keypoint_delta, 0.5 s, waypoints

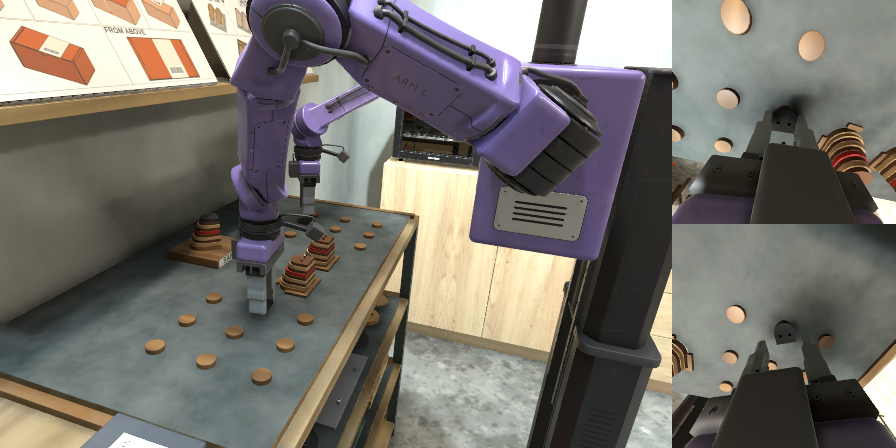R -57 378 1112, 0 100 0, -18 0 98, 47. L -109 410 696, 0 100 0, 20 0 98, 33. Base. Camera 443, 2 36 93, 100 -4 0

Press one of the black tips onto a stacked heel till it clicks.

L523447539502500494497500505 B500500500
